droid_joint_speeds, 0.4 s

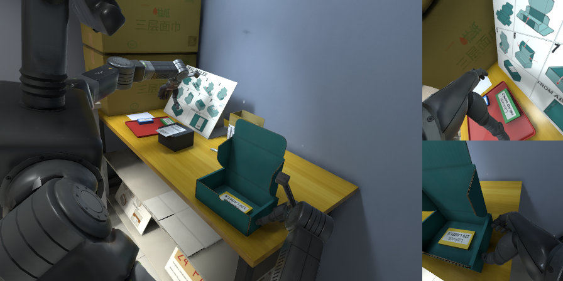R joints 48 35 -34 98 70 -62 35, 548 -84 50, -20 65 -73, 97 24 -4, 64, tips 15 8 124, 21 87 125, 4 86 125, -12 87 121, -27 90 109. L joints 108 55 -111 35 68 -76 78, 543 716 113, 0 0 -100, 5 -100 0, 96, tips 15 31 111, 21 -125 111, 4 -125 113, -12 -125 109, -28 -116 93. Torso joints 181. Base. Camera 93 -500 549, 45 78 -43, 88 -46 10

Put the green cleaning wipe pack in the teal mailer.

[0.01, 0.01, 0.01, 0.02, 0.00, -0.01, 0.01, 0.33, 0.000, 0.000, 0.000, 0.003, 0.000, 0.000, 0.000, 0.000, 0.000, 0.000, 0.000, 0.000, 0.000, 0.000, 0.000, -0.30, -0.09, -0.15, -0.17, 0.23, 0.31, 0.10, 0.00, 0.000, -0.010, 0.007, 0.000, 0.015, 0.011, 0.000, 0.014, 0.010, 0.000, 0.012, 0.009, 0.000, 0.000, 0.000, -0.004, 0.000, 0.000, 0.000]
